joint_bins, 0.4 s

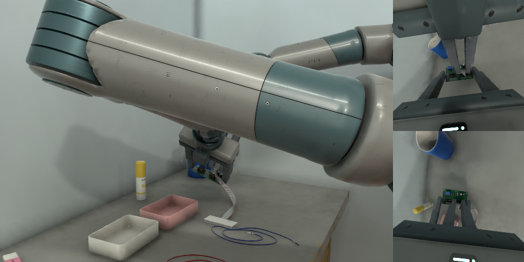R joints 114 -20 -114 58 -57 57 -73, 632 317 88, 19 30 -93, -57 -74 -36, 16. L joints -45 114 34 127 49 -35 38, 641 337 72, 73 -24 -64, -56 -75 -35, 84. Torso joints 541. Camera -239 615 329, 95 -26 -17, -27 -96 0

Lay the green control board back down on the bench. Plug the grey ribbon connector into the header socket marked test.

129 129 128 129 128 128 128 0 127 128 130 131 126 125 132 148 128
